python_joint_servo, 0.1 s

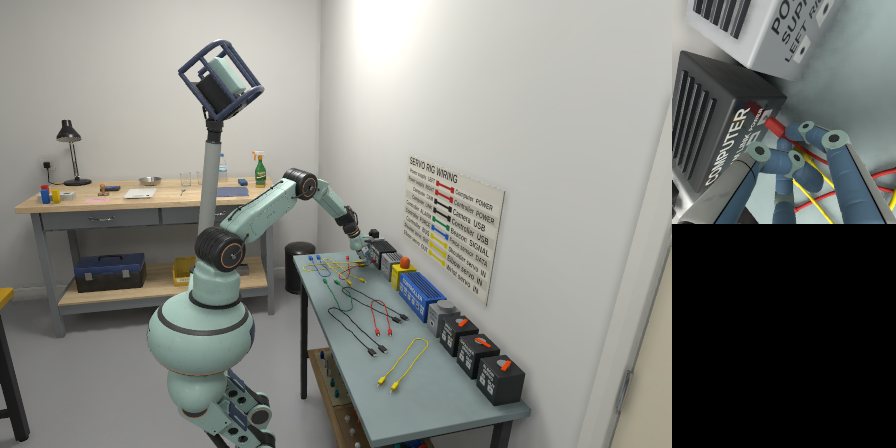R joints -36 53 70 -44 32 -111, 607 378 41, 51 1 -86, -86 0 -51, 16, tips 0 28 101, 9 6 144, -8 5 144. Torso joints 266. Base. Camera 4 -1278 795, 24 92 -32, 97 -25 3
arm.servo_j([-0.636, 0.921, 1.220, -0.768, 0.557, -1.933])
arm.gripper.move(0.016)
arm.move_thumb(0.000, 0.028, 0.101)
arm.move_index(0.009, 0.006, 0.144)
arm.move_middle(-0.008, 0.005, 0.144)
torso.move(0.266)
base.move(0.000, 0.000, 0.000)

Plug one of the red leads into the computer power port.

arm.servo_j([-0.629, 0.930, 1.208, -0.769, 0.552, -1.938])
arm.gripper.move(0.017)
arm.move_index(-0.011, -0.002, 0.132)
arm.move_middle(0.011, -0.002, 0.132)
